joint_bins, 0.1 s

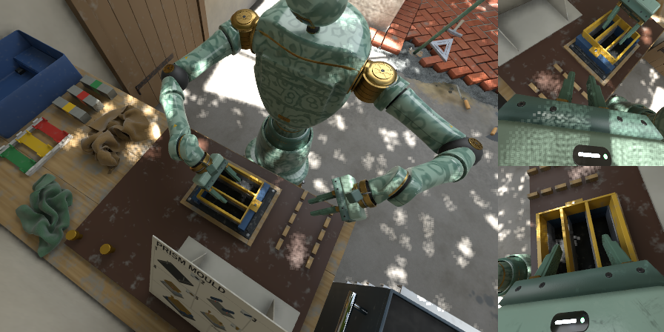R joints 91 26 -78 77 -89 71 -67, 593 -5 93, 0 71 -70, 100 0 0, 76. L joints 96 72 -71 111 -93 68 -37, 543 250 193, 42 -60 -68, -82 -57 -1, 24. Torso joints 239. Base. Camera 787 158 815, -38 -19 -91, -50 86 3

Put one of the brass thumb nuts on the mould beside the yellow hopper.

129 130 128 130 129 129 128 176 128 128 128 128 128 128 128 55 128 128 128 128
